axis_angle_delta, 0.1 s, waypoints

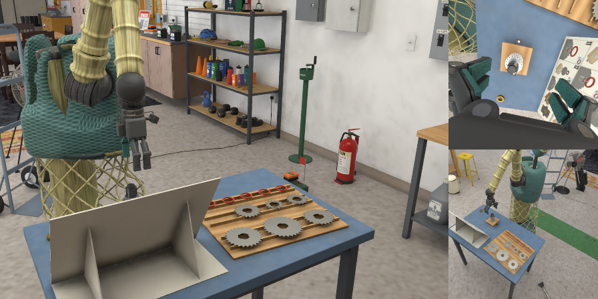R 367 -572 224, 1 -1 -100, 55 -84 1, 112. Base. Camera 771 -1744 716, -11 93 -35, 99 12 1

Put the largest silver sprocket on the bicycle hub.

position: 11.5 0.0 -1.8; rotation: 0.76 0.65 0.01 0.4
base: 0.0 0.0 0.0
